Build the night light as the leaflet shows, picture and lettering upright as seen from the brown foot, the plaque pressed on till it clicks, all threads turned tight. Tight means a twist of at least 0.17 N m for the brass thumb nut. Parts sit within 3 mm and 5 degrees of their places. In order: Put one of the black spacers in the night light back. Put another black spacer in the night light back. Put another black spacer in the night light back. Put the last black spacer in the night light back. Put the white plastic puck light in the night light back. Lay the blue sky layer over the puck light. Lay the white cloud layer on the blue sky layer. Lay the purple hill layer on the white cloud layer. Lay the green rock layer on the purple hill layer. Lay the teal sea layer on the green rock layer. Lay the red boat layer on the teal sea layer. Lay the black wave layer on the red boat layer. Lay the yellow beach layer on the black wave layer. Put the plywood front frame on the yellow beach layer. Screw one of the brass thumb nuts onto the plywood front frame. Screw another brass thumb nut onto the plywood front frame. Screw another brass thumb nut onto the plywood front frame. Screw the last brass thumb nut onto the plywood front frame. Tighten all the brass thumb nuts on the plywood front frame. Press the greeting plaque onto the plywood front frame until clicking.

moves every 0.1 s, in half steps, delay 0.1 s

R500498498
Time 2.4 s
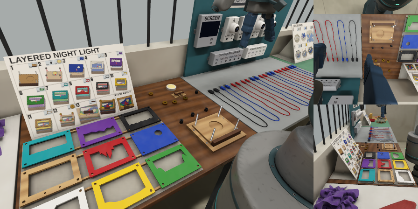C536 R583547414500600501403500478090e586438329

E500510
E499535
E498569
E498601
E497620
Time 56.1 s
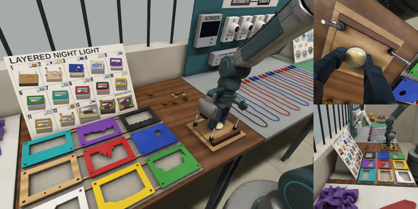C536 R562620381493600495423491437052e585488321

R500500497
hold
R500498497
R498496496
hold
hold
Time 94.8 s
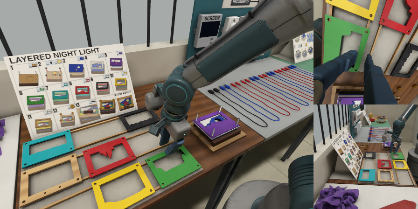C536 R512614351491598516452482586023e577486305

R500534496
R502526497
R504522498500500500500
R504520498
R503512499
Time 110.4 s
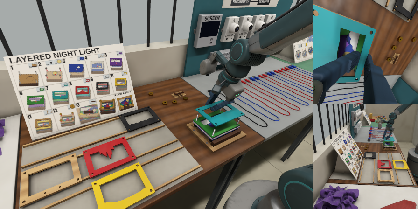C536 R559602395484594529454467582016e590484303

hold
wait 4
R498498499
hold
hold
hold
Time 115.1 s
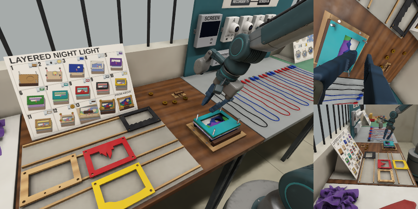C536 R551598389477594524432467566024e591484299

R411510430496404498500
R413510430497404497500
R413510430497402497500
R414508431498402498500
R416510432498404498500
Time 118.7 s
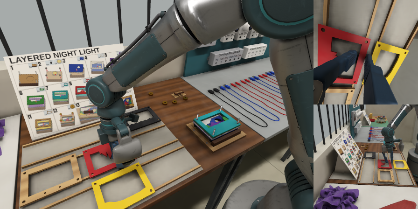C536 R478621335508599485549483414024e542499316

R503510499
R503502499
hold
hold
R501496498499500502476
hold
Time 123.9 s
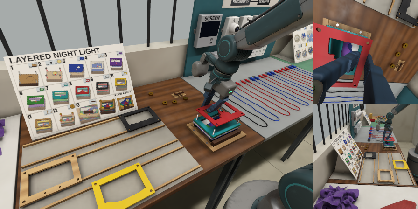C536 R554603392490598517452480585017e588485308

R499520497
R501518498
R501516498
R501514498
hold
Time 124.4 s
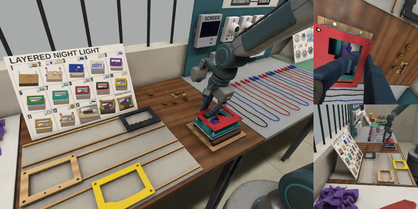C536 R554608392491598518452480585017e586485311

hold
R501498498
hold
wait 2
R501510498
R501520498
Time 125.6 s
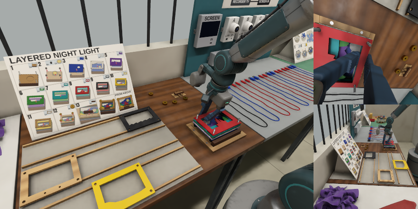C536 R554613392491598518452480585016e585486315

R501502498500500500510
R501502498500500500505
hold
hold
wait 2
R501494498
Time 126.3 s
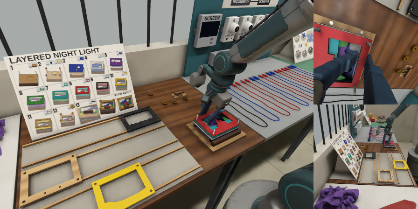C536 R554614392491598518452480585022e585486315

R501490498
R500490500
hold
hold
hold
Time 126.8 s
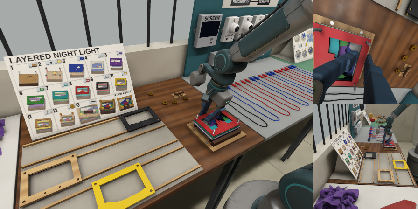C536 R554613392491598518452480585022e585486314

R501472498
R499446497502500501503
R488430500502500501503
R470436504500500500503
R430462513502500501500
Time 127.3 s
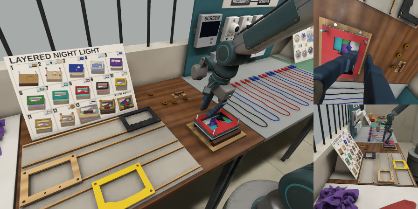C536 R553604392490598519452479585022e587485308

R394492520503500502500
R373512525505500503500
R369516525
R368514522504500505500
R369514525506500506500
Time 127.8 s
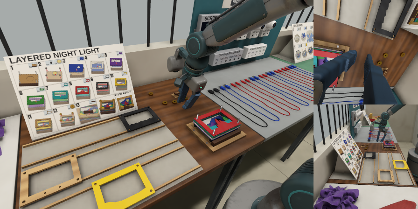C536 R527601398490597521452476585025e578487317

R370514523506500506500
R370516523506500506500
R374514524506500506500
R384516523506500506500
R418530516
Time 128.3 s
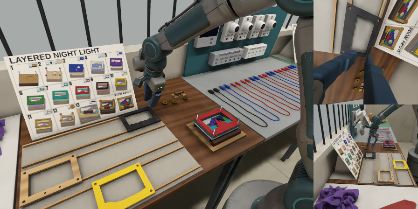C536 R492605404487596525453472584025e559496329

R454542509
R485532503
R497514501
hold
hold
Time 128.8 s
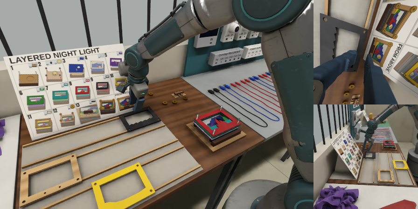C536 R480613407486595527453470583025e549502334

hold
hold
R503498499
hold
hold
R503496499
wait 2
R504514497501500503500
R504530497501498503500
R504534497501498503500
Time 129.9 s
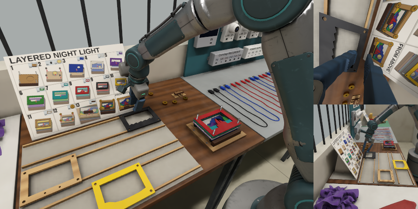C536 R480614407485595527454469583025e549502335

R501526498
R501522498
R501520498
R503512499
R504502498
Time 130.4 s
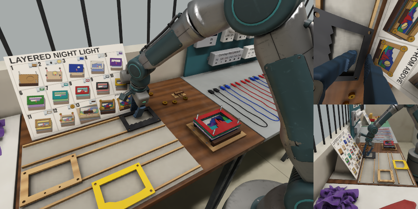C536 R480622407484595527453468583025e547504337

hold
hold
R503498499500500500476
hold
hold
R501498498
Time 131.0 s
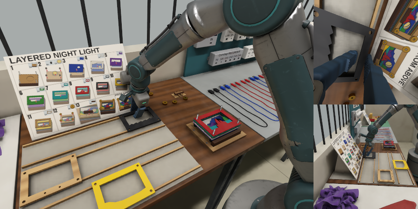C536 R480623407484595527453468583017e547505337

hold
hold
hold
R503474499
R503448499
R508426498
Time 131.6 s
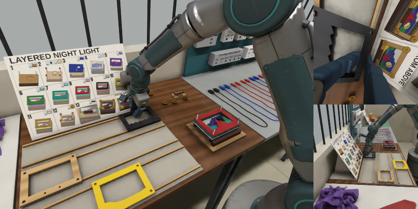C536 R480621407484595527453468583016e548504337

R516420495
R543428492
R571446488
R598462485
R616472483
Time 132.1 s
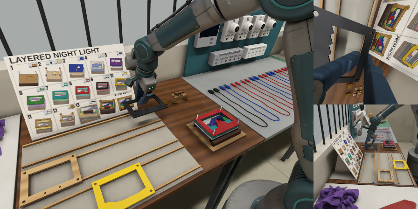C536 R489604405483595527453468582016e558496329

R624478481501500498500
R624478481
R622478480
R622478480
R622478480501502498500
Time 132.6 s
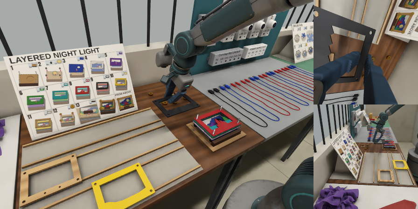C536 R516599401483594528453467582016e578487316

R624478481
R621478482
R614482482
R587494485
R556512490
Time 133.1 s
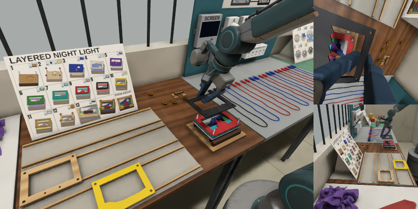C536 R551593396483594529454466582016e591484300

R527536497
R510550499
R503538499
R501514498
hold
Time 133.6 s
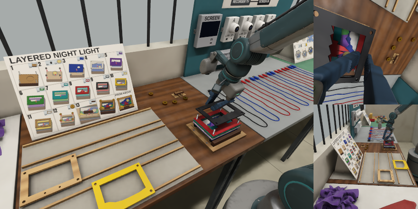C536 R559601395484594529454467582016e590484303

R499498497
hold
hold
R501498498
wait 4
R499498497
hold
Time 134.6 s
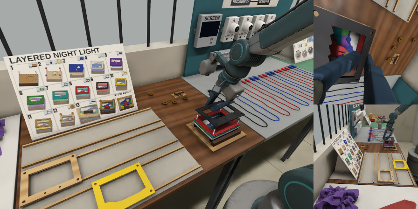C536 R559602395484594529454467582016e590484303

hold
hold
R503508499501500503500
R503518499501498503500
R503520499
R501516498
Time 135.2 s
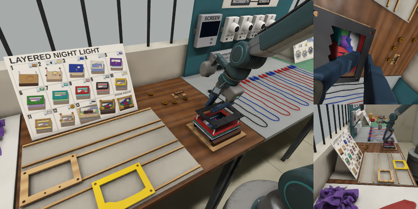C536 R559604395483594529454466582016e590484304

R499514497
R499514497
R501508498
hold
hold
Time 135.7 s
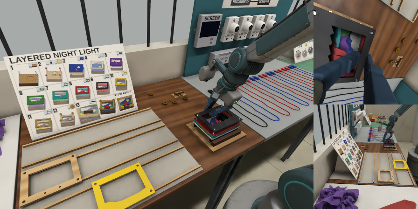C536 R559608395483594529453466582016e589485307

hold
R501506498
R501516498
R500518500
R499512497
hold
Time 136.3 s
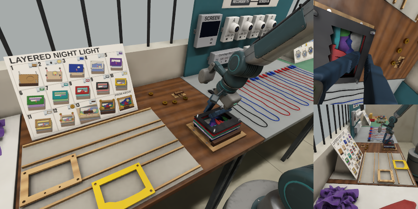C536 R559611395483594529453466582016e588485309

hold
R499504497500500500510
R499502497500500500504
hold
hold
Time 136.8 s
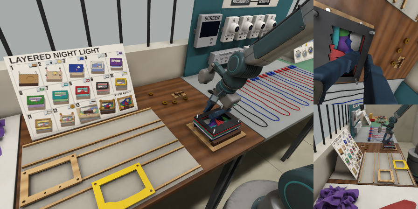C536 R559611395483594530453466582019e588485310

R502504497
R502500497
R502496497
hold
hold
hold
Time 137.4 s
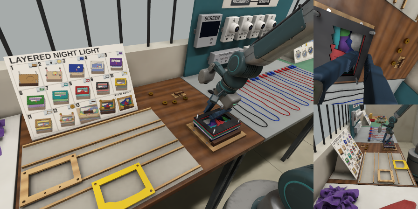C536 R559611395483594529453466582020e588485309

R499474497
R499452497500500500503
R492436491
R478438483
R449462459498500499500
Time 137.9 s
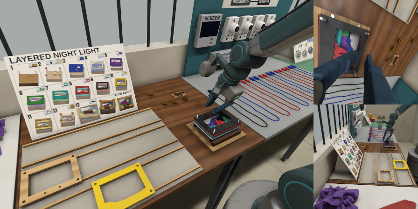C536 R557601394483594529453466582023e590484303

R422490439495500497500
R407508426495500497500
R403512424495500497500
R404512422495500497500
R404512422494500499500
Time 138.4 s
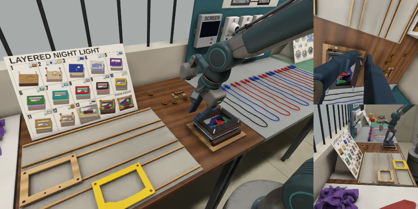C536 R536600377486595526453470583023e591484297

R405512421494500499500
R404510421494500499500
R402512422494498499500
R401512422493498501500
R404512423493500501500
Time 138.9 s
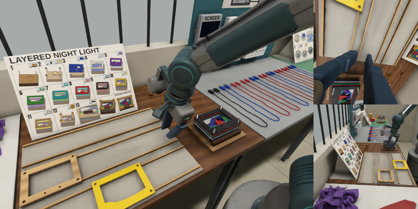C536 R510603357489597523452475584023e584485302

R404512423494500499500
R404512421494500499500
R404512421494500499500
R410510427494500499500
R420514435494498499500
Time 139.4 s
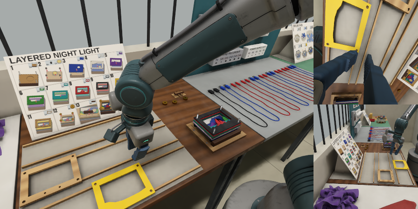C536 R485606338492598519452480585023e567488304

R445528455
R473540475496500503500
R492532491
R499514497497500501500
R501502498
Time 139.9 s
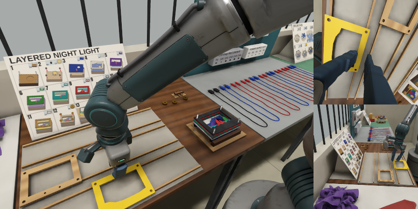C536 R474614330492598516452482586023e554492304

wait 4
R503498499
hold
hold
hold
R504514497501500503500
R505528496
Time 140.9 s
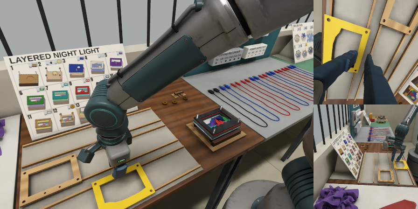C536 R474614330492598515452483586023e553492304

R503532495
R502526497
R503522499
R503520499
hold
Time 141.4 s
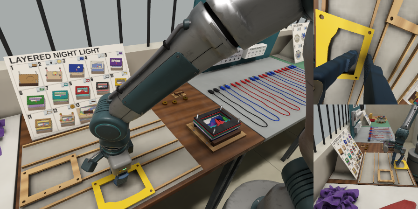C536 R475622329491598515452482586023e549494305

R503502499
hold
hold
R501498498499500502477
hold
hold
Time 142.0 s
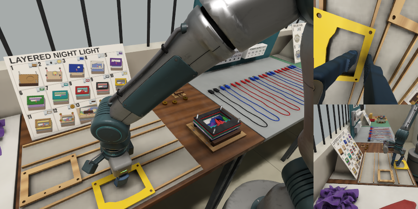C536 R475623329491598515452482586023e548495305

hold
hold
hold
R503472499
R504448500
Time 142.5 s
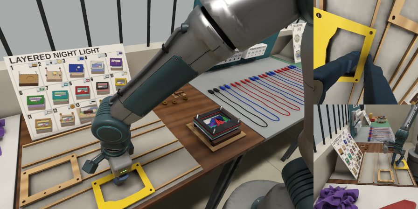C536 R475623329491598515452482586017e548494305

R519434511
R539436529
R567450552
R591466567501500498500
R600476575
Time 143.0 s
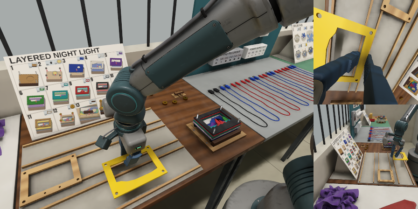C536 R482610335490598515452482586017e562489304

R603476579
R602476579
R603476577
R603476577
R603476577504500498500
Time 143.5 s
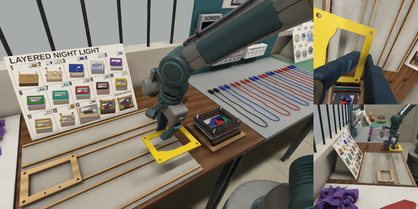C536 R511603358490598515452482586017e580485304

R603474577
R603476577
R602476579
R602476579
R602476579
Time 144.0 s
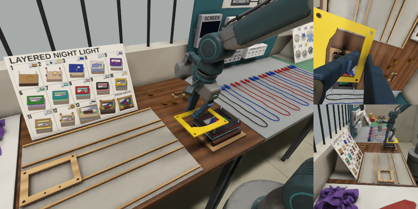C536 R538597379490598516452481585017e589484301

R598478574503500499500
R578490561
R554506542
R529532521
R511550509
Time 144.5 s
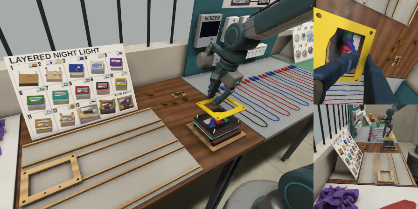C536 R558596394490598517452480585017e590484304

R503538502
R501516498
R502502497
hold
hold
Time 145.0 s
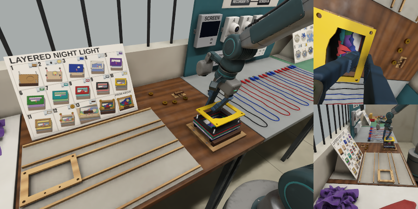C536 R559603395490598517451480585017e588485309

hold
hold
R499498497
hold
R498498499
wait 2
R502508497
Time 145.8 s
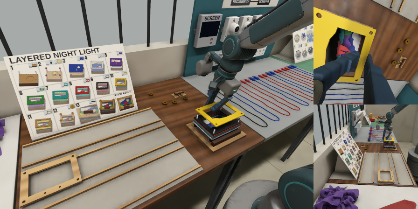C536 R559603395490598517452480585017e588485309

R502518497502502501500
R501522498
R501516498
R499514497
R499514497
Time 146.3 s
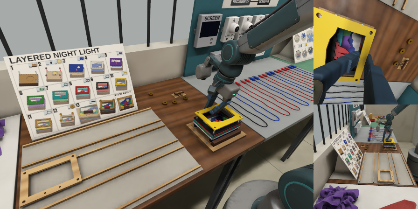C536 R559607395490598518452480586017e587485311

hold
hold
hold
R501498498
R501500498
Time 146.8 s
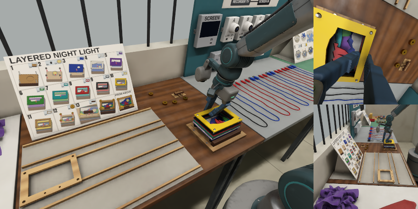C536 R559609395490598518452479585017e587486313

R501508498
R501516498
R501512498
hold
R501498498
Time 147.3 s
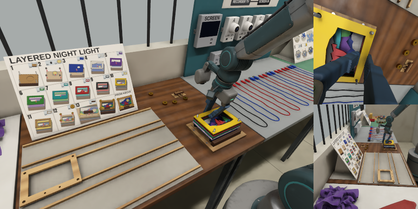C536 R559612395490598518452480586017e586486315

hold
R501500498500500500510
R501498498500500500505
hold
hold
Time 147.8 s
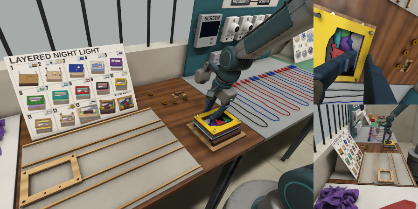C536 R559611395490598518452480586026e586486315

hold
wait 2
R501496498
R500492500
R500492500
hold
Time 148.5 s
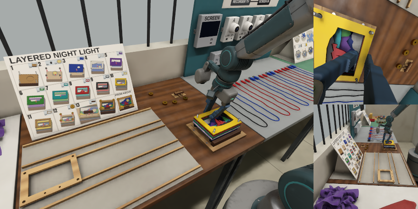C536 R559611395490598518452480586022e586486314

hold
R501474498
R497452496
R484440491
R466446483
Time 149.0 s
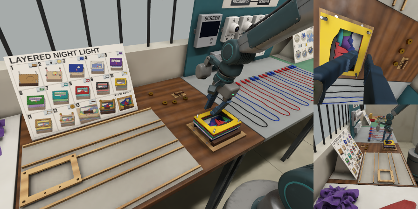C536 R559606395490598518452480586022e588485311

R431468471
R403492457
R388504451498498499500
R387506448
R386506450
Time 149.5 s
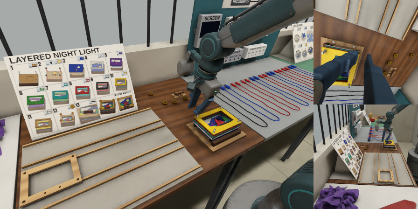C536 R536600385491598517452481585022e586485306

R386506449499500502500
R386506449
R387506448499500502500
R387506448
R384506449
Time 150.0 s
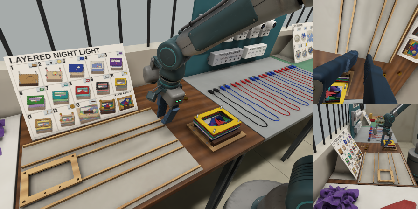C536 R506601372492598517452481586022e575487310

R386506450
R386506450
R386506450
R386508450497500501500
R387506448
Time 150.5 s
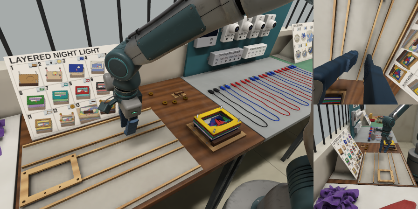C536 R479603361492598517452481586022e557492313

R386506450
R388506451
R388506451499498502500
R389506449
R388506451
